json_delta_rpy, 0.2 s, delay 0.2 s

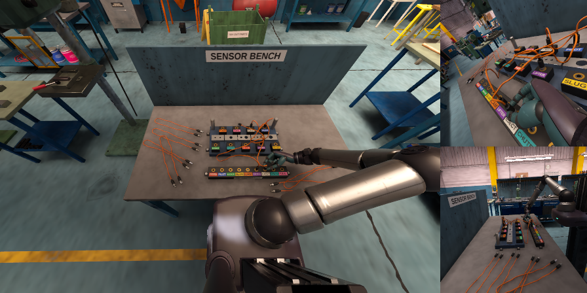R 332 -90 67, -49 72 -49, 85 51 -10, 2, tips 14 36 124, 16 60 126, 7 44 65, -10 42 57, -22 41 52. Base. Head 0 57. Camera 11 152 763, 54 0 -84, 0 -100 0

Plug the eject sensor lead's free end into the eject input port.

{"arm": {"position": {"x": 1.9, "y": -2.4, "z": -2.1}, "rotation": {"roll": 0.8, "pitch": -1.5, "yaw": 0.0}, "grip": 0.00, "thumb": {"thumb_x": 0.1, "thumb_y": 2.0, "thumb_z": -0.3}, "index": {"index_x": 0.0, "index_y": -0.9, "index_z": 0.5}}}
